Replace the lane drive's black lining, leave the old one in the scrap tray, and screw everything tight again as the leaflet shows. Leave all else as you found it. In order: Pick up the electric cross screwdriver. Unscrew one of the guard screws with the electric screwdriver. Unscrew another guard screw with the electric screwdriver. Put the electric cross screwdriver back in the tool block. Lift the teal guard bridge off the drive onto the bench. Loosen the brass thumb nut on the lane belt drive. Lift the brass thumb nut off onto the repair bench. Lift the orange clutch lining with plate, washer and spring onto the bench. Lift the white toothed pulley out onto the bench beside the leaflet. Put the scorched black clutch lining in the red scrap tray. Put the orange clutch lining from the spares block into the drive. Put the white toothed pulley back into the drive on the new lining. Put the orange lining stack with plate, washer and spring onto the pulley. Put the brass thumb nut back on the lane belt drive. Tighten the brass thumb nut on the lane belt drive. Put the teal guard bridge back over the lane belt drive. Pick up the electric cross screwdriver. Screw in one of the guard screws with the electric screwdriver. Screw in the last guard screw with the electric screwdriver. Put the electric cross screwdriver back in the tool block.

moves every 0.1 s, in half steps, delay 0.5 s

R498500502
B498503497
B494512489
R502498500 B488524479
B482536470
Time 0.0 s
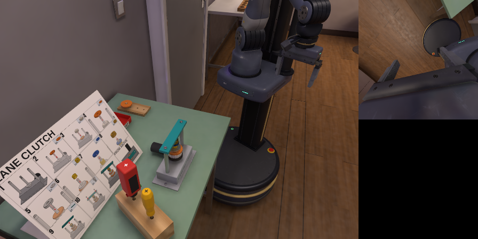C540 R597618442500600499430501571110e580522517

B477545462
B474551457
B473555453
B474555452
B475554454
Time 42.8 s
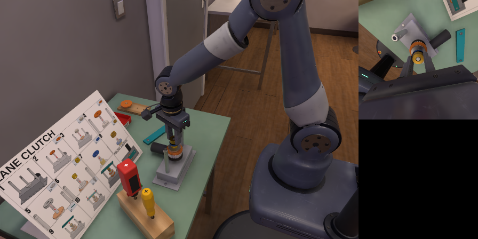C540 R489650402500600501422500563028e545531383

R502500502498390500514
R502500502500432500509
R502500500500476500500
hold
R502498500
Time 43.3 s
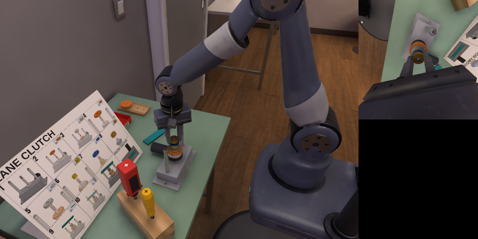C540 R489649402500600500409500458028e545531384

hold
hold
hold
R502500500500548500500
R502500500500598500500
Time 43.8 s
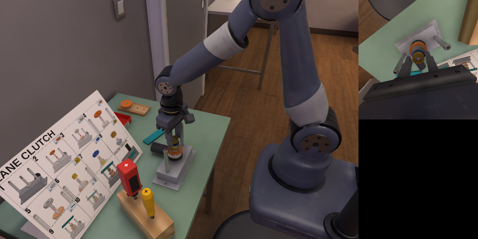C540 R489649402500600500443500418037e545531384

R502498500502618500500
R500498500502616500500
R500500498502618500500
R502500500500618500500
R502498500500620500500
R500498500500618500500
R500500500502616498500
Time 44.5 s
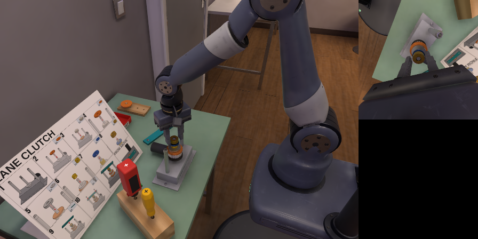C540 R489649402500600500407500462037e545531384

R502500500502616498500
R502498500500618500500
R502498502500616500500
R502500502500620500500
R502500500502620500500
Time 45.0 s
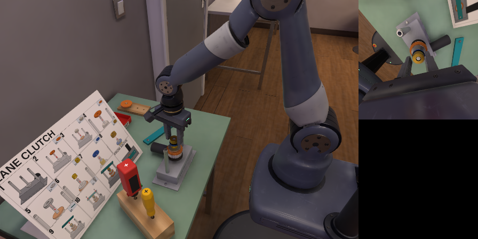C540 R489649402500600500418500557037e545531384

R502498500502618498500
R500498500500618500500
R500500500500618500500
R502500500502616500500
R502500500502618500500
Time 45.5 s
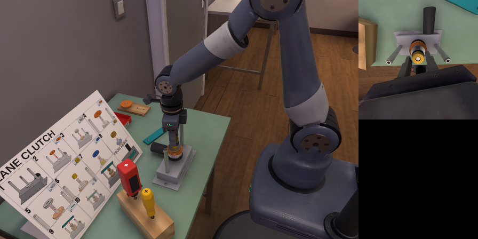C540 R489650402500600500524500597037e545531384

R502498500500618500500
R502498500500618500500
R502498500502610500463
R502500500502570500500
R502500500500526500500
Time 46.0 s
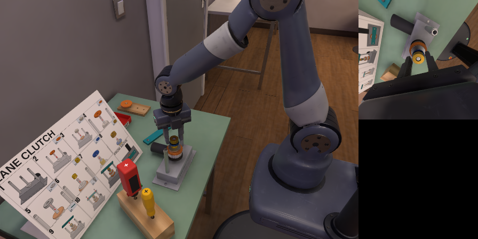C540 R489650402500600500594500533037e545531384

hold
R502500500500492500500
R502500500500450500500
R502500500498406500500
R502500500498386500500
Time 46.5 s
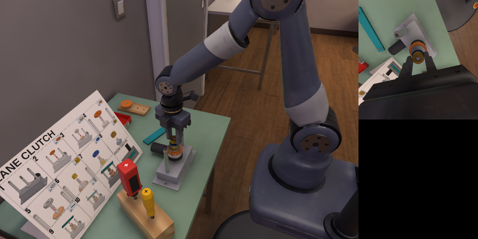C540 R489649402500600500575500434029e545531384

R502500500498384500500
R502500500498382500500
R502500500498380500500
R502500500498382500500
R502500500498380500500
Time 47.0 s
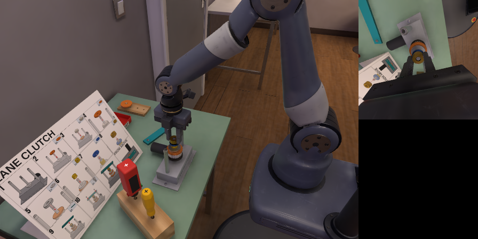C540 R489649402500600500588500453028e545531384

R502500500498382502500
R502500500498382502500
R502500500498384500500
R502500500498384500500
R502500500498382500500
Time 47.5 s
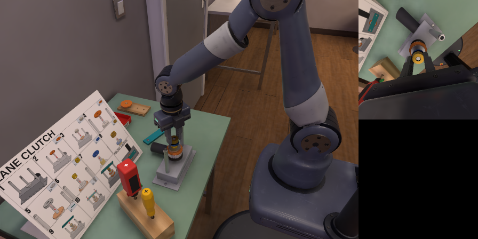C540 R489649402500600500576500566028e545531384

R502498500498382500500
R502498500498382500500
R502498500498382500500
R502498500498382500500
R502498500498380500500
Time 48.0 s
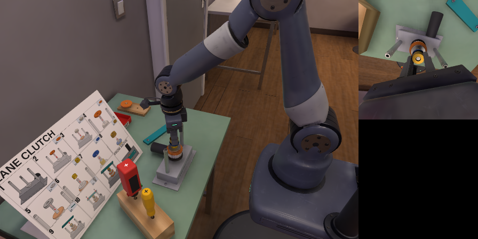C540 R489649402500600500476500597028e545531384

R502500500498382500500
R502500500498382500500
R502500500498382500500
R502500500498390500514
R502500500498428500509
